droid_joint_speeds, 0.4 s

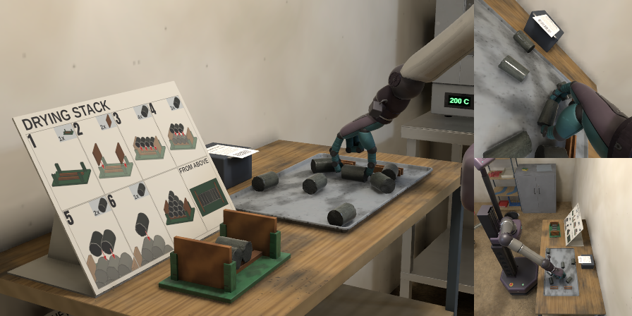R joints 74 69 43 82 -38 14 -29, 533 -382 34, 0 -8 -100, 100 -1 0, 57, tips 15 11 124, 23 84 125, 6 82 125, -10 40 66, -21 39 59. Torso joints 761. Base. Camera -154 1231 502, 51 -82 -25, -85 -53 -1

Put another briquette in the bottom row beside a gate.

[0.00, 0.00, 0.00, 0.00, 0.00, 0.00, 0.00, 0.46, 0.000, -0.005, 0.000, 0.000, -0.017, 0.000, 0.000, 0.001, 0.000, 0.000, 0.000, 0.000, 0.000, 0.000, 0.000, 0.000, 0.000, 0.000, 0.000]
